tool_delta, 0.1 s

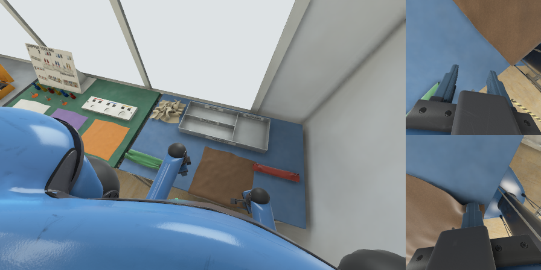R 226 881 101, 0 100 0, 22 0 -97, 0. L -105 809 269, 1 100 0, 23 0 -97, 54. Base. Camera 896, 0 86 51, 100 0 0

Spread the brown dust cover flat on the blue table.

R500501496500500500500 L500500500 B500500500
